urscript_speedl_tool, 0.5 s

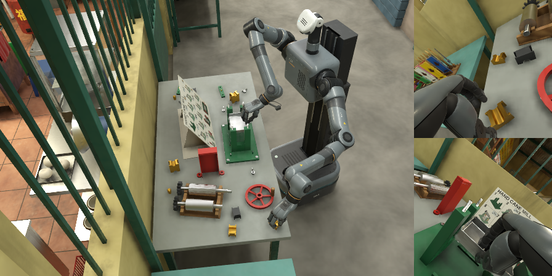R 93 1399 1416, -30 95 -9, -92 -31 -23, 0, tips 17 38 123, 24 52 125, 6 50 124, -13 48 121. L 192 1487 861, -1 100 0, 79 1 61, 48, tips 17 -14 123, 27 -79 124, 6 -79 124, -13 -40 67. Base. Camera 1547, -7 73 68, 100 9 0

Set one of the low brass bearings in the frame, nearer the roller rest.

speedl(in_tool([-0.001, -0.051, 0.156, 0.06, 0.01, 0.01]), a=5) # right
rq_move(255) # right
set_thumb([0.002, 0.000, 0.001]) # right
set_index([0.000, -0.002, 0.000]) # right
set_middle([0.000, 0.002, 0.002]) # right
set_ring([0.002, -0.003, -0.002]) # right
speedl(in_tool([0.000, 0.000, 0.000, 0.00, 0.00, 0.00]), a=5) # left
rq_move(126) # left
set_thumb([0.000, 0.000, 0.000]) # left
set_index([0.000, 0.000, 0.000]) # left
set_middle([0.000, 0.000, 0.000]) # left
set_ring([0.000, 0.000, 0.000]) # left
set_base([0.000, 0.000, 0.000])
